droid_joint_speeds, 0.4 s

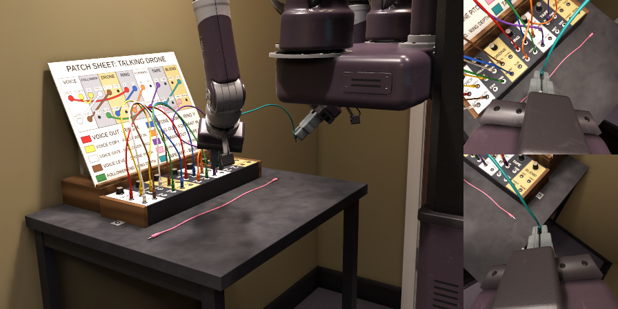R joints 52 56 28 100 -86 -44 -16, 375 -335 105, 54 44 -72, 72 -69 13, 6. L joints -14 32 64 96 -24 -51 -19, 378 34 107, 47 -45 -76, -79 -60 -13, 6. Torso joints 842. Base. Camera -351 953 409, 58 -78 -24, -80 -59 -3

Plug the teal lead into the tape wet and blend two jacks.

[-0.07, 0.09, 0.13, 0.03, 0.36, -0.33, 0.09, 1.00, -0.34, 0.17, 0.13, -0.18, 0.44, -0.48, 0.47, 1.00, 0.000, 0.000, 0.000, 0.000]
